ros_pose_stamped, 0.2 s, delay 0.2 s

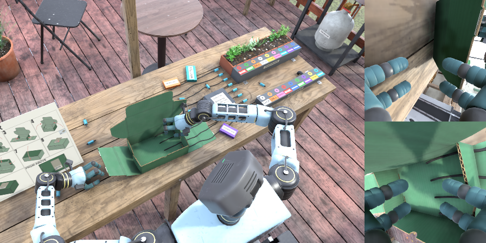R 532 -56 82, 31 55 -77, -17 -77 -62, 39, tips 19 -28 112, 19 28 112, -19 28 112, -19 -28 112. L 481 276 50, 1 -89 -47, 1 -47 89, 40, tips 19 28 112, 19 -28 112, -19 -27 112, -19 28 112. Base. Camera -77 274 1171, 48 -31 -82, -46 -88 7
right_pose: {position: {x: 0.5316, y: -0.0561, z: 0.0822}, orientation: {x: -0.932, y: 0.134, z: -0.120, w: 0.314}}
right_gripper: {position: 0.0393}
right_thumb: {thumb_x: 0.0186, thumb_y: -0.0277, thumb_z: 0.1119}
right_index: {index_x: 0.0186, index_y: 0.0279, index_z: 0.1121}
right_middle: {middle_x: -0.0186, middle_y: 0.0277, middle_z: 0.1120}
right_ring: {ring_x: -0.0186, ring_y: -0.0279, ring_z: 0.1121}
left_pose: {position: {x: 0.4811, y: 0.2762, z: 0.0502}, orientation: {x: 0.856, y: 0.007, z: 0.004, w: 0.517}}
left_gripper: {position: 0.0397}
left_thumb: {thumb_x: 0.0186, thumb_y: 0.0278, thumb_z: 0.1120}
left_index: {index_x: 0.0186, index_y: -0.0282, index_z: 0.1124}
left_middle: {middle_x: -0.0186, middle_y: -0.0275, middle_z: 0.1118}
left_ring: {ring_x: -0.0186, ring_y: 0.0276, ring_z: 0.1121}
base: {forward: 0.0000, left: 0.0000, turn_left: 0.000}

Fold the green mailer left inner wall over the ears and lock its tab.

right_pose: {position: {x: 0.5310, y: -0.0562, z: 0.0751}, orientation: {x: -0.928, y: 0.137, z: -0.116, w: 0.325}}
right_gripper: {position: 0.0447}
right_thumb: {thumb_x: 0.0186, thumb_y: -0.0281, thumb_z: 0.1117}
right_index: {index_x: 0.0186, index_y: 0.0395, index_z: 0.1160}
right_middle: {middle_x: -0.0186, middle_y: 0.0294, middle_z: 0.1131}
right_ring: {ring_x: -0.0186, ring_y: -0.0285, ring_z: 0.1124}
left_pose: {position: {x: 0.4837, y: 0.2112, z: 0.0601}, orientation: {x: 0.828, y: 0.007, z: 0.003, w: 0.560}}
left_thumb: {thumb_x: 0.0186, thumb_y: 0.0282, thumb_z: 0.1124}
left_index: {index_x: 0.0186, index_y: -0.0282, index_z: 0.1125}
left_middle: {middle_x: -0.0186, middle_y: -0.0280, middle_z: 0.1119}
left_ring: {ring_x: -0.0186, ring_y: 0.0273, ring_z: 0.1128}
